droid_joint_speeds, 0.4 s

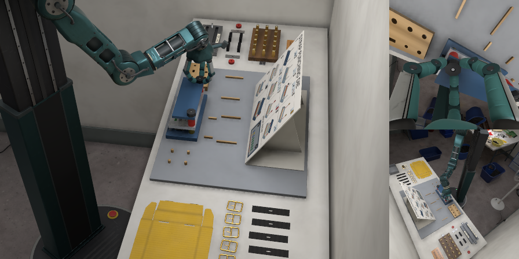R joints -68 24 83 31 -80 130, 211 461 127, 0 0 -100, 48 -88 0, 29, tips 0 -24 153, 18 10 153, -21 12 153. Torso joints 842. Base. Camera 1225 -785 1358, -47 56 -68, 77 63 -2

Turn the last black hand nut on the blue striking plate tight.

[-0.10, -0.11, 0.17, -0.46, 0.30, 0.82, 0.94, 0.000, 0.057, -0.025, -0.054, -0.030, -0.039, 0.062, -0.036, -0.038, 0.000, 0.000, 0.000, 0.000]
